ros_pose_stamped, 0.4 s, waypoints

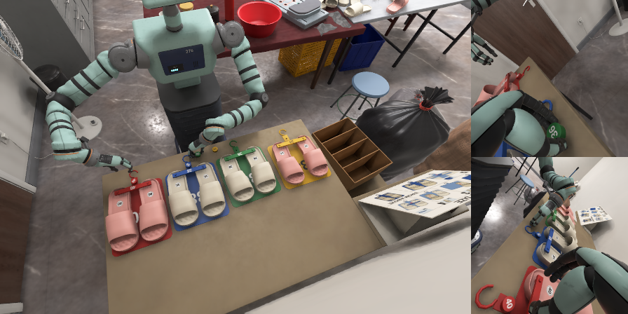R 466 -354 926, 1 1 -100, 25 97 2, 40, tips 12 13 104, 17 66 105, 3 66 106. L 415 -53 813, 0 -1 -100, -2 100 -1, 21, tips 13 -21 105, 18 -54 106, 4 -54 106. Base. Camera 988 -51 1715, -48 16 -86, 31 95 0
right_pose: {position: {x: 0.4661, y: -0.3538, z: 0.9263}, orientation: {x: 0.124, y: 0.992, z: 0.008, w: 0.006}}
right_gripper: {position: 0.0398}
right_thumb: {thumb_x: 0.0121, thumb_y: 0.0134, thumb_z: 0.1043}
right_index: {index_x: 0.0174, index_y: 0.0656, index_z: 0.1051}
right_middle: {middle_x: 0.0031, middle_y: 0.0660, middle_z: 0.1055}
left_pose: {position: {x: 0.4153, y: -0.0526, z: 0.8128}, orientation: {x: 0.012, y: -1.000, z: 0.003, w: 0.002}}
left_gripper: {position: 0.0206}
left_thumb: {thumb_x: 0.0130, thumb_y: -0.0210, thumb_z: 0.1048}
left_index: {index_x: 0.0177, index_y: -0.0543, index_z: 0.1061}
left_middle: {middle_x: 0.0036, middle_y: -0.0541, middle_z: 0.1060}
base: {forward: 0.0000, left: 0.0000, turn_left: 0.000}

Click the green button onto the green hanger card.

right_pose: {position: {x: 0.4664, y: -0.3536, z: 0.9262}, orientation: {x: 0.124, y: 0.992, z: 0.008, w: 0.006}}
right_gripper: {position: 0.0396}
right_thumb: {thumb_x: 0.0122, thumb_y: 0.0135, thumb_z: 0.1044}
right_index: {index_x: 0.0181, index_y: 0.0654, index_z: 0.1053}
right_middle: {middle_x: 0.0031, middle_y: 0.0661, middle_z: 0.1055}
left_pose: {position: {x: 0.4158, y: -0.0521, z: 0.8119}, orientation: {x: 0.013, y: -1.000, z: 0.002, w: 0.001}}
left_gripper: {position: 0.0036}
left_thumb: {thumb_x: 0.0139, thumb_y: -0.0327, thumb_z: 0.1015}
left_index: {index_x: 0.0178, index_y: -0.0467, index_z: 0.1036}
left_middle: {middle_x: 0.0036, middle_y: -0.0516, middle_z: 0.1040}
base: {forward: -0.0001, left: -0.0001, turn_left: 0.000}
